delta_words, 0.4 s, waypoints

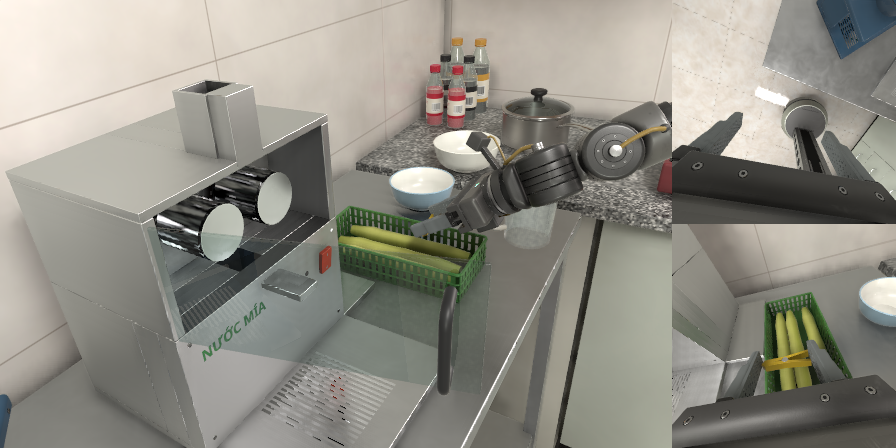R 121 430 764, -72 53 45, 53 0 85, 62. L -176 115 -94, 0 100 0, 42 0 91, 110. Camera 548, -4 49 87, 100 7 0

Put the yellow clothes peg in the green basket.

R right 9 down 15 away 15 cw 1 tipright 1 close 2 L right 0
